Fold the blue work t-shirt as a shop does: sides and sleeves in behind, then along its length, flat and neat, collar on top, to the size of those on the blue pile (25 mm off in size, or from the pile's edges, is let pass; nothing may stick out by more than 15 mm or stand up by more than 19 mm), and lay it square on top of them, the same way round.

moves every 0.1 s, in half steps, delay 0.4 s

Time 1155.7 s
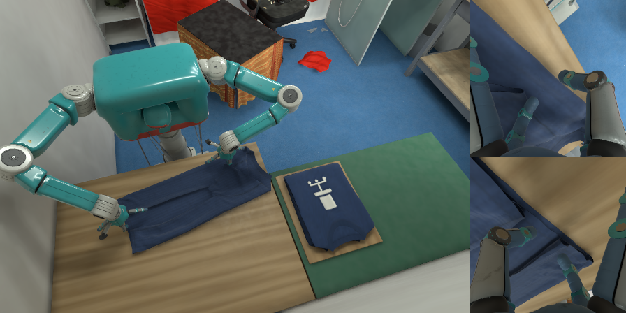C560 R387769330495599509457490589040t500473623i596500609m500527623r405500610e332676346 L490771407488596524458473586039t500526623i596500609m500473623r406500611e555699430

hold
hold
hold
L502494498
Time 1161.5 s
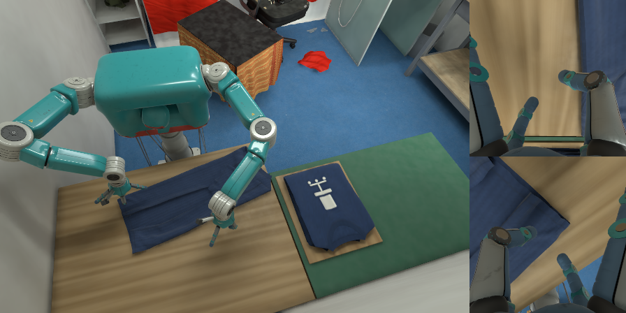C560 R385758353481598492458499591040t500473623i596500609m500527623r405500610e335664358 L489757322499600501412499548039t500526623i596500609m500473623r406500611e526693385

R527498492500490500500 L492496501 B501487476
R527498492500490500500 L494496501 B501486475
R527498492500492500500 L492498499 B502485476
R529498492500492500500 B502484474
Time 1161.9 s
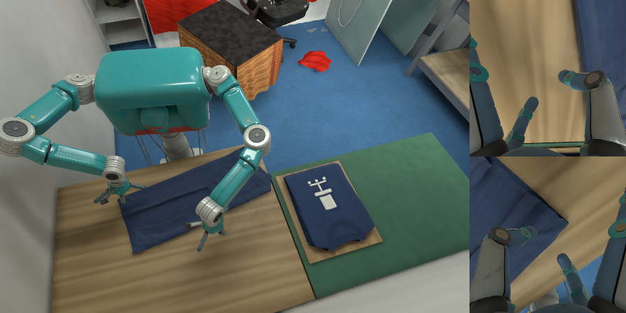C560 R384758353481598492459500591040t500473623i596500609m500527623r405500610e335664364 L478757317500600501416500555039t500526623i596500609m500473623r406500611e519694376

R527498492500490500500 L494498501 B502483477
R531498493500490500500 L498498502 B502482476
R529496494498490500500 L492496503 B503481473
R527496492498490500500 L492496501 B504480473
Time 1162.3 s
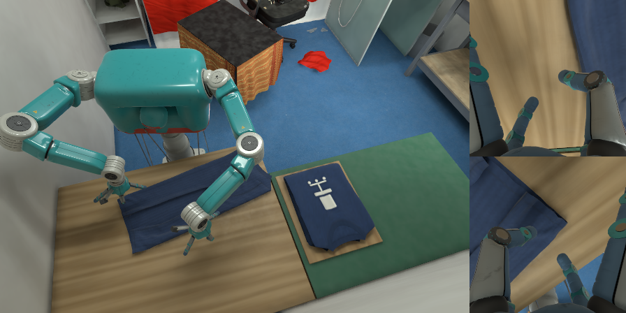C560 R384758354481598492460500592040t500473623i596500609m500527623r405500610e334665368 L468757312500600501421500561039t500526623i596500609m500473623r406500611e514694369

R527496490500490500500 L492496501500502500500 B504479476
R531498489500490500500 L500498502500500500500 B504478479
R535498493500490500500 B504477477
R531496493500490500500 L499496504 B504476478
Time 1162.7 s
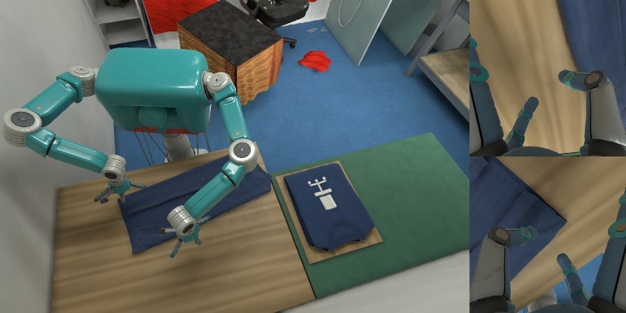C560 R384758354480598492460500592040t500473623i596500609m500527623r405500610e335666372 L457757309500600500425500566039t500526623i596500609m500473623r406500611e508694362

R527498492500490500500 B504475479
R527498494500490500500 L498498502 B503474478
R527496494500492500500 L499496504 B503473480
R528496496498492500500 L499496504 B503473477
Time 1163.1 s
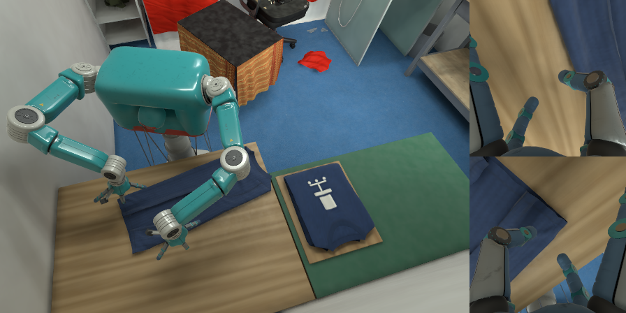C560 R384758354480598492459499591040t500473623i596500609m500527623r405500610e335668377 L447757306500600500430500572039t500526623i596500609m500473623r406500611e501694355

R523498494498492498500 L492496503 B504472479
R525498492500492498500 L498498502 B504471481
R525496492500492500500 L503496504500498500500 B503469486
R529496494500490500500 L510498502 B503469487
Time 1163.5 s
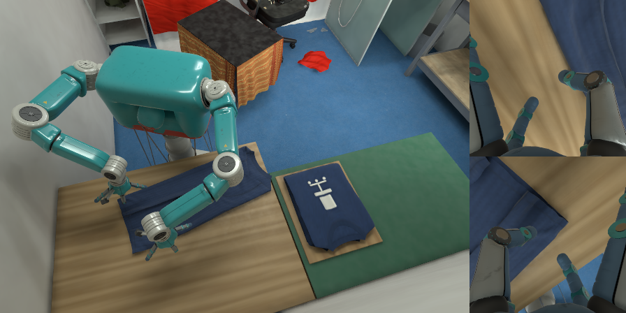C560 R385758354480598492460499591040t500473623i596500609m500527623r405500610e336669380 L438757305500600500435500576039t500526623i596500609m500473623r406500611e495694349

R526496496500492500500 L505496505 B503469480
R516498496500494500500 L490498503 B502468484
R518498495500494500500 L498498500 B502467486
R522494499498494500500 L503494504 B502467481
